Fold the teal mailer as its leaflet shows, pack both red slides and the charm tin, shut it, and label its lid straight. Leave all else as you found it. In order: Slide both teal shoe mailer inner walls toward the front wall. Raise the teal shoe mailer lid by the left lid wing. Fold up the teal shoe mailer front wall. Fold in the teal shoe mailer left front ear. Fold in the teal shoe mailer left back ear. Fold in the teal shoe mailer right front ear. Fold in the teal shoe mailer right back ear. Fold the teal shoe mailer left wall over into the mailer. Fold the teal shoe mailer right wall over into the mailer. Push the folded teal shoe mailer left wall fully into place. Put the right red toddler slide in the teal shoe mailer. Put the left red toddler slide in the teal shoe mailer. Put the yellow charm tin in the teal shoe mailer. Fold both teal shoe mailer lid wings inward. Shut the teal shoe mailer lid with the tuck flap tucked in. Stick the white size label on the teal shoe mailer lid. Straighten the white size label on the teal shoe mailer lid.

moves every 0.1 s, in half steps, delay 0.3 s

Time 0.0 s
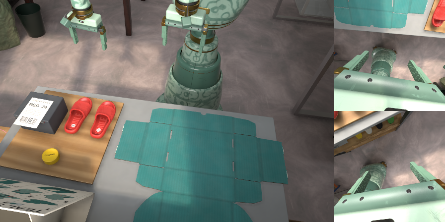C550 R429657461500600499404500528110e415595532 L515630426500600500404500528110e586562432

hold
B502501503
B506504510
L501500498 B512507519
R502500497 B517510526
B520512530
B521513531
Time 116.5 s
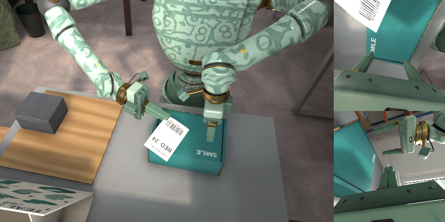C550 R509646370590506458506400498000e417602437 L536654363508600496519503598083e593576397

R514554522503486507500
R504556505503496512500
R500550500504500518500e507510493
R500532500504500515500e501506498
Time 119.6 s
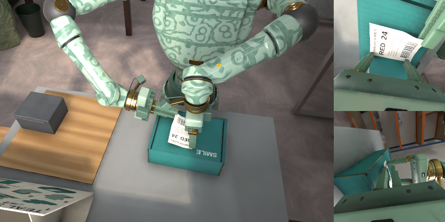C550 R510662382597517481517402497012e420605433 L525667365507600495518503598083e582586396

R427506461504498515500
R428512456504500518500
R453530469503500512500
R486546485501498506500
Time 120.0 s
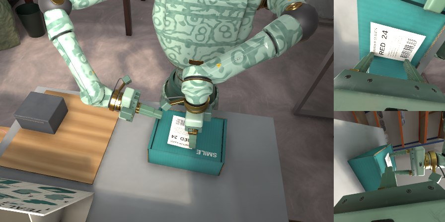C550 R496662378595525482524403495000e419600435 L525667365507600495518503598083e582586396

R509542491
R520526492
R515512496
hold
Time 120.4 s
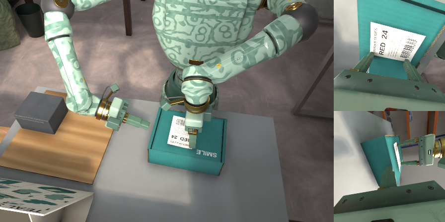C550 R491670373594531483530405495000e422603432 L525667365507600495518503598083e582586396

hold
L489512505
L474512509
L454512514
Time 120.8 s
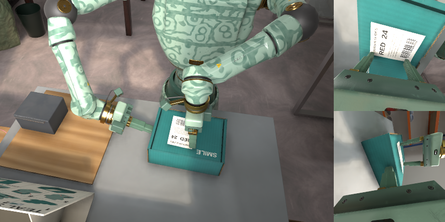C550 R493671373594531483530405495000e423604431 L525667365507600495518503598083e582586396

L437512516
L437512516
L447508516502502501460e457526509
L473490510502502501460
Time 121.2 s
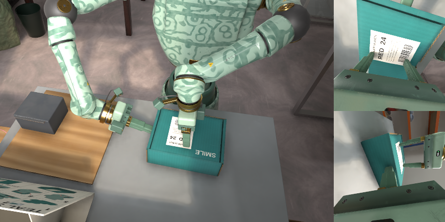C550 R492671373593531482530405495000e422604431 L517667367508600495518503598083e575588397

L512472501502502501460
L557472489500500503475
L582490485
L567512489
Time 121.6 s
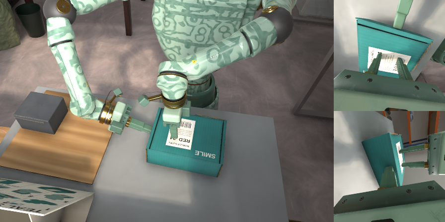C550 R492672372594531482530405494000e423604431 L512664368509599495519503598038e571588398

L536526494
L513524499
L502516501
R502500501 L479508505
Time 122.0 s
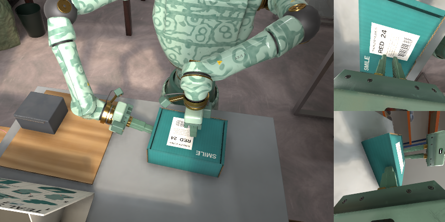C550 R493671372594531483530405494000e423604431 L525665366508600495518503598018e584587395

L459508510
L442510513e446512510
L438510515e439512513
L444510514
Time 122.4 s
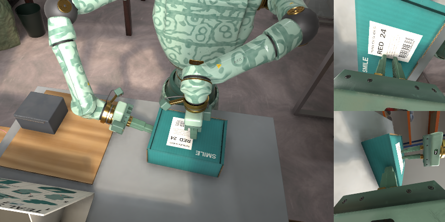C550 R493671373594531482530405495000e423604431 L522667366508600495518503598018e581589395

R500498500500500500540 L452504512
R479484502500500500540 L474478501
R457464506500500500540 L503446490502502501540
R442436505500500500540 L545432475500500500540
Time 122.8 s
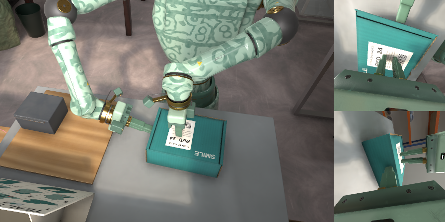C550 R492672373593531482530405494001e422604431 L511667368509600495518503598018e570590398

R442416503500500500539 L572440468500500500540
R450426501 L587452461500500500522e575464492
R463444500 L589458461e575470495
R480468500 L575466467e561482497
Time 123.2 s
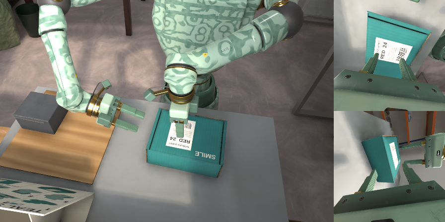C550 R480659373593531482530405494080e417595437 L519654364508600495519503598078e578584397

L555476478e542486500
L530488489
R499500502 L510496497
L500498500500500500500
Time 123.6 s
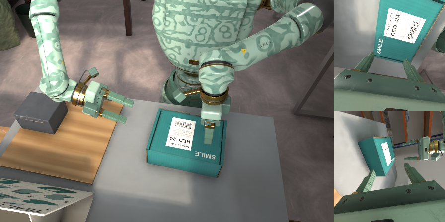C550 R475651373593531482531405494080e415591441 L535647356508600495519503598080e591579396

hold
hold
hold
hold
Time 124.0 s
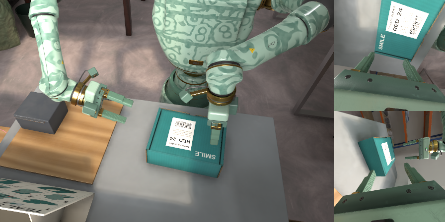C550 R475651373593531482530405494080e415591441 L537646356508600496519503598080e592578397

hold
hold
hold
hold
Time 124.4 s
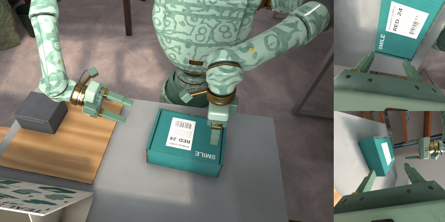C550 R475651373593531482530405494080e415591441 L537647356508600496519503598080e592578396

hold
hold
hold
hold
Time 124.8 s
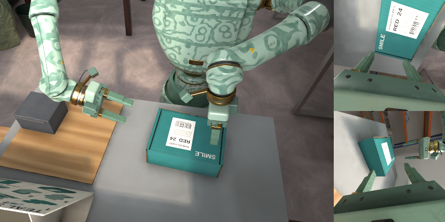C550 R475651373593531482530405494080e415591441 L537647356508600496519503598080e592578396

done
